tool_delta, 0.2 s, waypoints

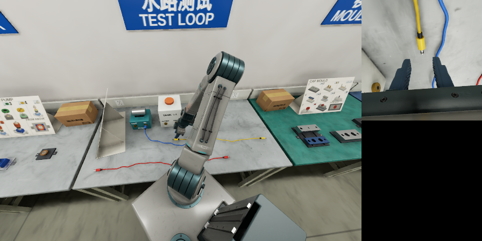R -32 730 483, -33 94 -1, 0 -1 -100, 36. Base. Head -42 50. Camera 805, 0 77 64, 100 0 0

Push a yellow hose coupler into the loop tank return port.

R504501500500500499500 B500500500 E501500
